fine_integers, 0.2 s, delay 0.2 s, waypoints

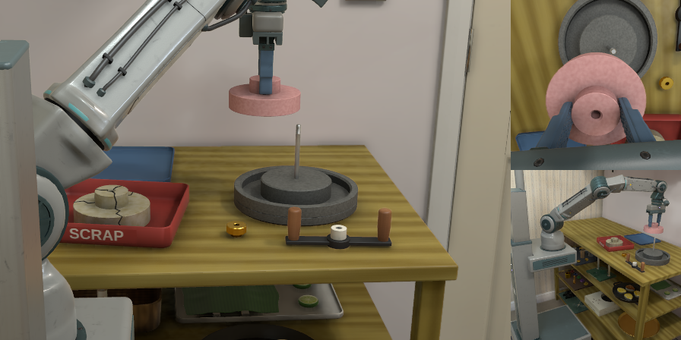R 590 -337 204, 0 0 -100, -100 7 0, 52. Base. Camera -789 -176 519, 94 -10 -32, -10 -99 2
59025,-33666,20385,-21354,23003,-15,5161,0,0,0

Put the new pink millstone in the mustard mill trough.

55657,-38927,20014,-21385,23059,-35,4147,3,-1,-5
